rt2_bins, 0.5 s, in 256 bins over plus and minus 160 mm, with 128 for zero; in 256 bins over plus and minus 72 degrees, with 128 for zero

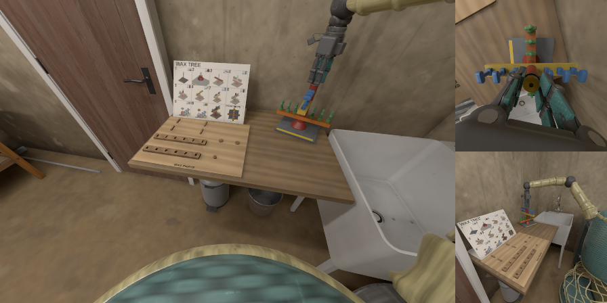R 798 -427 256, 0 1 -100, 59 -81 0, 28. Base. Camera 133 -6 477, 72 -4 -69, -6 -100 0

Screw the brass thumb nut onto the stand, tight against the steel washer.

0 128 128 128 128 128 167 168 128 128 128
